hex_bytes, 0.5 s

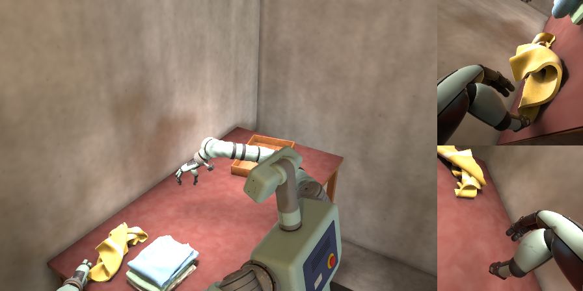R -155 979 1391, -9 100 0, -100 -9 1, 50, tips 13 8 104, 18 71 105, 4 71 105. L -500 1102 997, -16 79 59, -14 57 -81, 45, tips 13 -11 105, 18 -68 105, 3 -68 105. Base. Camera 1151, -1 50 87, 100 2 0

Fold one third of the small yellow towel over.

80080080080080080060F8008008008008008008008008008117FE8488157FC81571F800800800800800800800800800800800800
